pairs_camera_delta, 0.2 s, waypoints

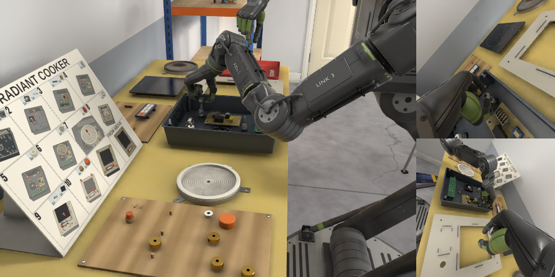R 149 -333 1276, -1 88 47, -68 34 -65, 6, tips 15 32 125, 16 61 125, 6 43 74, -10 41 66, -22 39 59. L -22 -110 1163, 0 88 47, 87 23 -43, 5, tips 18 -32 107, 18 -60 108, 6 -45 63, -10 -43 56, -22 -41 51. Base. Camera 506, 0 -88 -47

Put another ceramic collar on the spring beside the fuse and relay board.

R: position x=+0 y=+0 z=+0 rotation rx=+0.1 ry=+0.0 rz=+0.0 grip=+1 thumb thumb_x=+0 thumb_y=+0 thumb_z=+0 index index_x=+0 index_y=+0 index_z=+0 middle middle_x=+0 middle_y=+0 middle_z=+0 ring ring_x=+0 ring_y=+0 ring_z=+0 little little_x=+0 little_y=+0 little_z=+0 | L: position x=-2 y=+7 z=+0 grip=-5 thumb thumb_x=+0 thumb_y=-3 thumb_z=-1 index index_x=+1 index_y=+5 index_z=-2 middle middle_x=+0 middle_y=+0 middle_z=+1 ring ring_x=+0 ring_y=+1 ring_z=+0 little little_x=+0 little_y=+0 little_z=+0 | base forward=+0 left=+0 turn_left=+0.0
